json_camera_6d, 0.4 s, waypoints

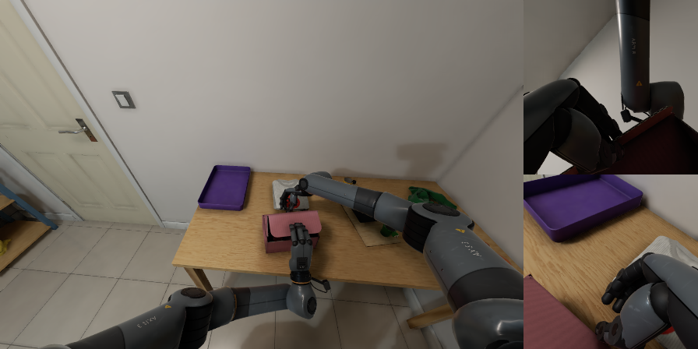R 112 157 809, -29 91 30, -40 -40 83, 22, tips 17 29 123, 25 67 124, 6 67 124, -13 40 66. L 135 189 623, -4 -62 78, 0 78 62, 0, tips 17 -34 123, 24 -49 124, 6 -50 124, -13 -49 121. Base. Camera 1486, 0 -76 -65
{"right": {"position": [0.112, 0.157, 0.809], "rotation": [-0.870, -0.126, -0.477, -0.396, -0.397, 0.828], "gripper": 0.022, "thumb": [0.017, 0.029, 0.123], "index": [0.025, 0.067, 0.124], "middle": [0.006, 0.067, 0.124], "ring": [-0.013, 0.040, 0.066]}, "left": {"position": [0.135, 0.189, 0.623], "rotation": [0.999, -0.021, 0.032, -0.003, 0.783, 0.623], "gripper": 0.000, "thumb": [0.017, -0.034, 0.123], "index": [0.024, -0.049, 0.124], "middle": [0.006, -0.050, 0.124], "ring": [-0.013, -0.049, 0.121]}, "base": [0.000, 0.000, 0.000]}

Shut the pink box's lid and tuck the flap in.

{"right": {"position": [0.112, 0.158, 0.809], "rotation": [-0.870, -0.127, -0.477, -0.396, -0.395, 0.829], "gripper": 0.030, "thumb": [0.017, 0.020, 0.124], "index": [0.025, 0.067, 0.124], "middle": [0.006, 0.067, 0.124], "ring": [-0.013, 0.040, 0.066]}, "left": {"position": [0.134, 0.189, 0.626], "rotation": [0.999, -0.023, 0.033, -0.002, 0.788, 0.615], "gripper": 0.010, "thumb": [0.015, -0.021, 0.124], "index": [0.024, -0.048, 0.124], "middle": [0.006, -0.049, 0.124], "ring": [-0.013, -0.048, 0.121]}, "base": [0.000, 0.000, 0.000]}
